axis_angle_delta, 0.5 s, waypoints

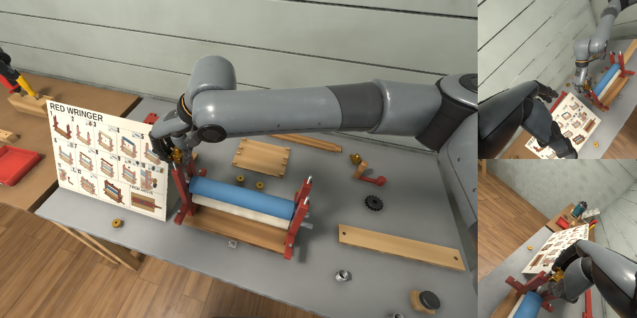R 466 143 279, -2 -1 -100, 28 96 -1, 22, tips 17 26 123, 25 65 125, 6 65 124, -14 64 121. L 370 349 525, 1 -1 -100, -82 57 -1, 96, tips 17 13 122, 29 -106 123, 6 -107 125, -18 -107 121. Base. Head 0 50. Camera 127 0 684, 64 0 -77, 0 -100 0

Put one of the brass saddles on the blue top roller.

right position: 0.0 0.0 -1.1; rotation: -0.02 -0.70 0.71 0.7; gripper: 0.8; thumb: 0.2 2.2 -0.7; index: -0.1 -1.4 -0.4; middle: 0.0 -0.8 -0.3; ring: 0.0 -0.4 -0.1
left position: 0.0 0.0 0.0
base: 0.0 0.0 0.0
